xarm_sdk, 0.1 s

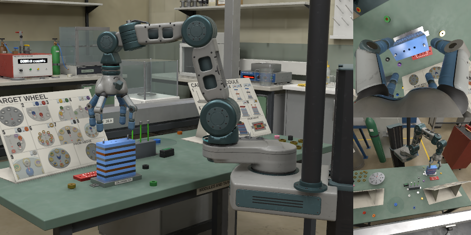R 577 62 1051, 0 0 -100, 99 -10 0, 122, tips 0 -71 158, 70 0 157, 0 70 158, -70 0 158. Base. Camera -112 1550 1342, 30 -94 -16, -95 -30 1
arm.set_servo_cartesian([576.7, 61.6, 1050.7, 179.8, 0.0, 84.2])
arm.set_gripper_position(646)
arm.move_thumb(0.0, -70.8, 157.8)
arm.move_index(70.5, 0.0, 157.3)
arm.move_middle(0.0, 70.2, 157.6)
arm.move_ring(-70.3, 0.0, 157.5)
base.move(0.0, 0.0, 0.0)

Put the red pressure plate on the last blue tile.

arm.set_servo_cartesian([599.1, 54.1, 1059.6, 179.8, 0.0, 67.7])
arm.set_gripper_position(649)
arm.move_thumb(0.0, -70.8, 157.3)
arm.move_index(71.3, 0.0, 157.5)
arm.move_middle(0.0, 70.5, 157.6)
arm.move_ring(-70.6, 0.0, 157.5)
base.move(0.2, 0.0, 0.0)
